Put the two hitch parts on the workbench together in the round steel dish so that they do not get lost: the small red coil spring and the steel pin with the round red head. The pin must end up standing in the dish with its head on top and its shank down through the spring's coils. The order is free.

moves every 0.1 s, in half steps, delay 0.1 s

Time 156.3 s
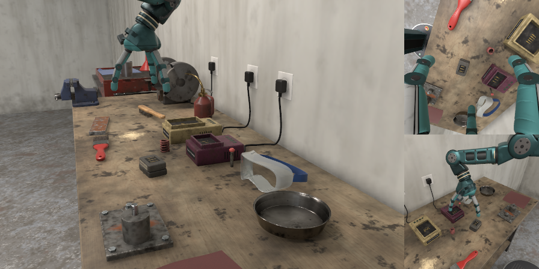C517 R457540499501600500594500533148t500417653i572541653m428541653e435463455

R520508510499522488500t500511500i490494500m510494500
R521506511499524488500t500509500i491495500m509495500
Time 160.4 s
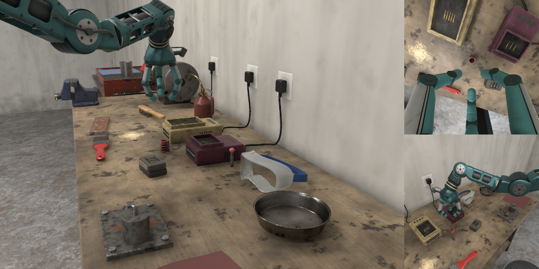C517 R465554519502600503522503403043t500470653i525515653m474515653e429507448

R500542500e500542500
R500542500e500542500
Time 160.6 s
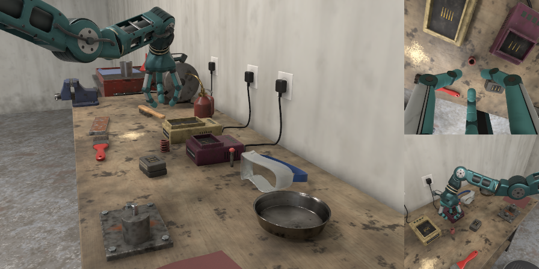C517 R465559519502600503522503403043t500470653i525515653m474515653e429511448

R500540500e500542500
R500538500e500542500
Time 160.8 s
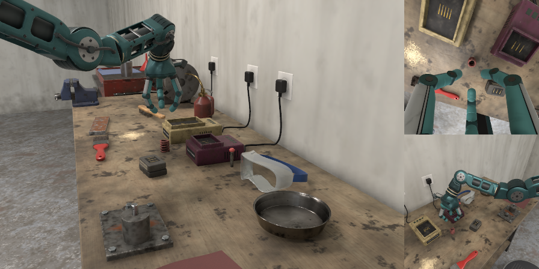C517 R465563519502600503522503403043t500470653i525515653m474515653e429516448

R500540500e500542500
R501544498e500542500
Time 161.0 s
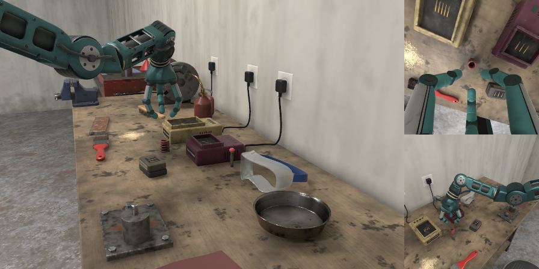C517 R465567519502600503522503403043t500470653i525515653m474515653e429520448

R501542498e500542500
R500540500e500542500
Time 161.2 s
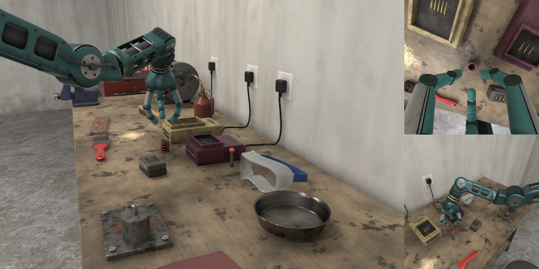C517 R465572519502600503522503403043t500470653i525515653m474515653e429525448

R500538500e500542500
R500532500e502540501
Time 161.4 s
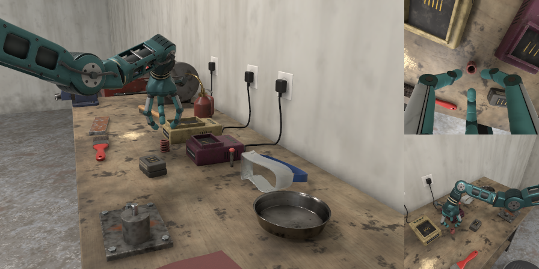C517 R465576519502600503522503403043t500470653i525515653m474515653e429529448

R500520500e502530501
R500506500
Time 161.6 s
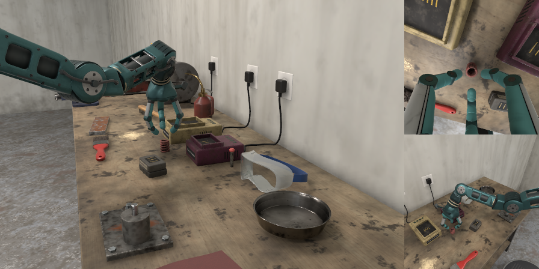C517 R465580519502600503522503403043t500470653i525515653m474515653e429533448

hold
hold
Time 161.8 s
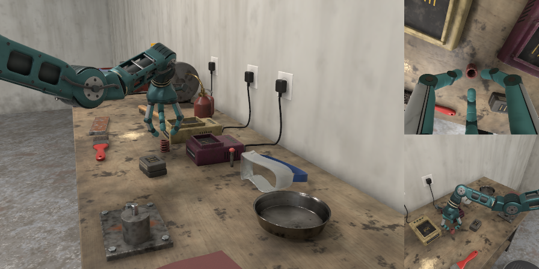C517 R465580519502600503522503403043t500470653i525515653m474515653e429533448

hold
hold
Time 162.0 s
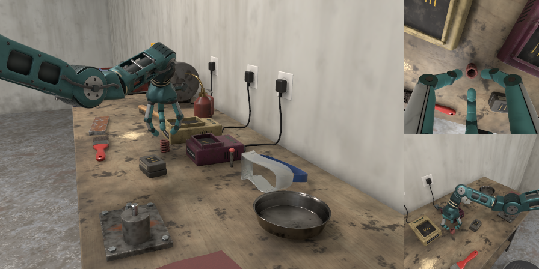C517 R465580519502600503522503403043t500470653i525515653m474515653e429533448

R500516500
R500528500
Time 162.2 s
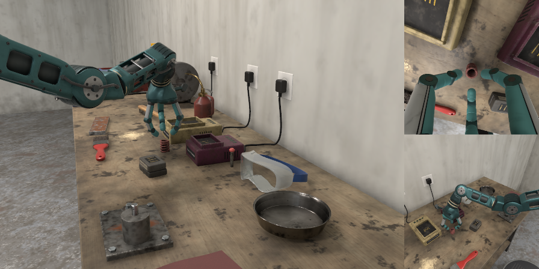C517 R465581519502600503522503403043t500470653i525515653m474515653e429533448

R498538499
R498538499
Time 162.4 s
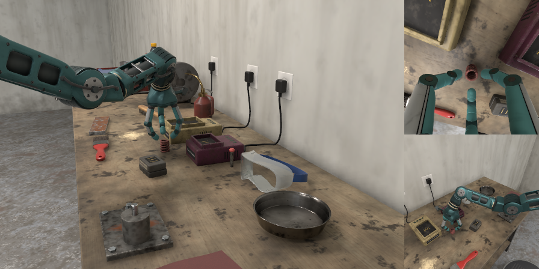C517 R465584519502600503522503403043t500470653i525515653m474515653e429534448

R500534500
R500526500
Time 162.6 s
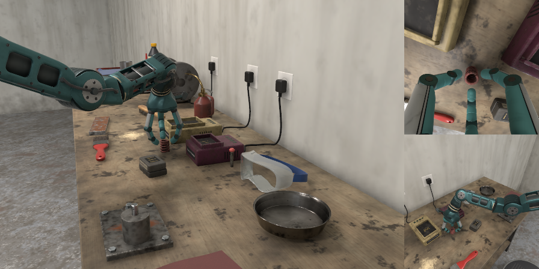C517 R465588519502600503522503403043t500470653i525515653m474515653e428534447

R500514500
hold
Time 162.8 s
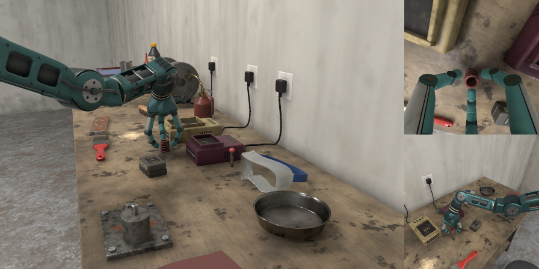C517 R465590519502600503522503403043t500470653i525515653m474515653e428535447

hold
Rt500503500i497498500m503498500
Rt500505500i495497500m505497500
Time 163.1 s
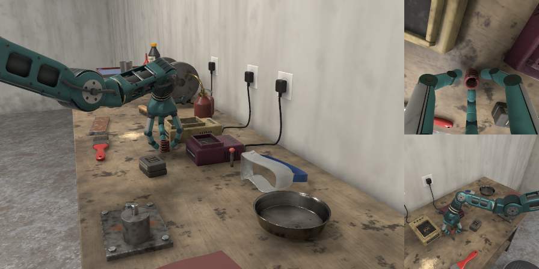C517 R465590519502600503522503403042t500471653i525515653m475515653e428535447

Rt500505500
Rt500505500i495497500m505497500
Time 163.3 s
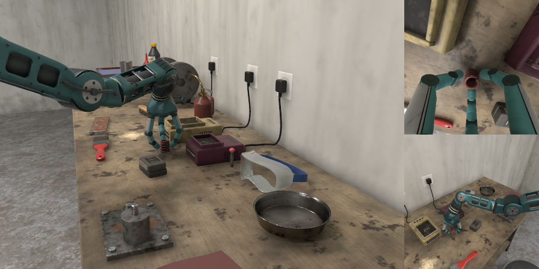C517 R465590519502600503522503403034t500474653i522513653m478513653e428535447

Rt500505500i495497500m505497500
Rt500505500i495497500m505497500
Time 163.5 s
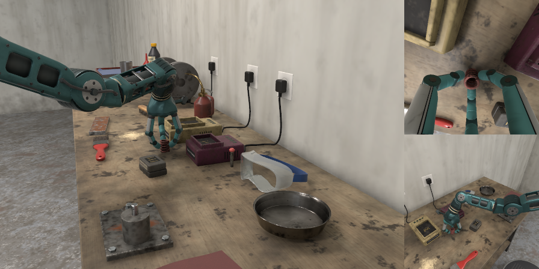C517 R465590519502600503522503403029t500477653i520511653m481511653e428535447

Rt500501500i499499500m505497500
Rt500502499i496498498m503498498
Rt500506497i492495496m507496496
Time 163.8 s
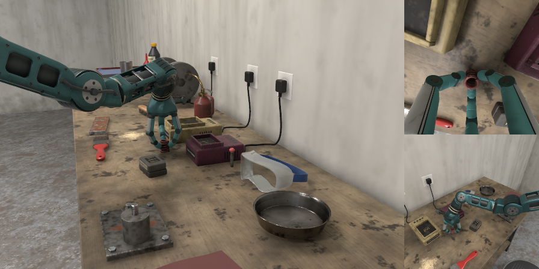C517 R465590519502600503522503403027t500477653i519511653m482510653e428535447

Rt500508497i490494495m508495495
Rt500507497
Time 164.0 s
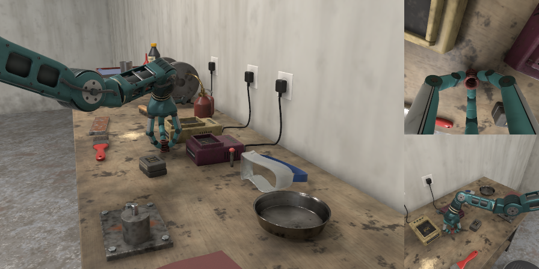C517 R465590519502600503522503403025t500479652i518511653m483510652e428535447

Ri491495496
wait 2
R500476500
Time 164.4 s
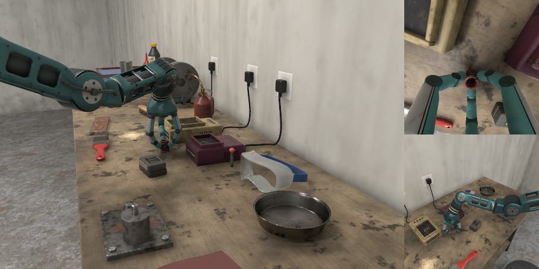C517 R465590519502600503522503403025t500479652i518511653m483510652e428535447

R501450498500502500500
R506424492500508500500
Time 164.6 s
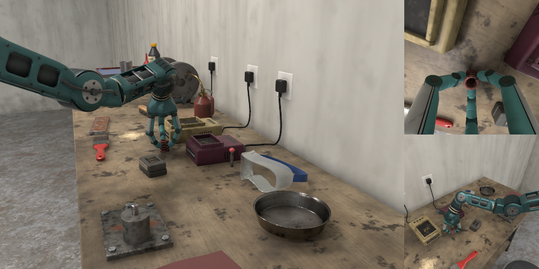C517 R465587519502600503522503403025t500479652i518511653m483510652e428534447

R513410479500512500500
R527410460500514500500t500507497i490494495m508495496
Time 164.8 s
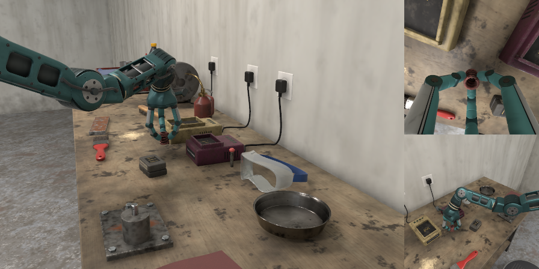C517 R466579518502600503519503402025t500479652i518511653m483510652e429534447

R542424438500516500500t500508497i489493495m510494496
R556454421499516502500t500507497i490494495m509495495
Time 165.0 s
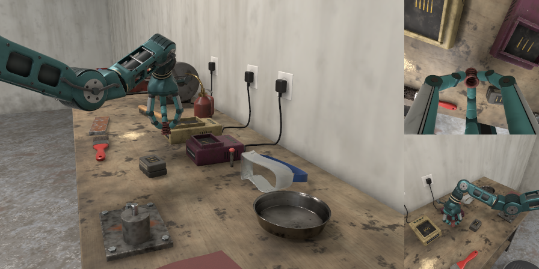C517 R469569513502600503514503401014t500483650i512507650m487507650e432535445

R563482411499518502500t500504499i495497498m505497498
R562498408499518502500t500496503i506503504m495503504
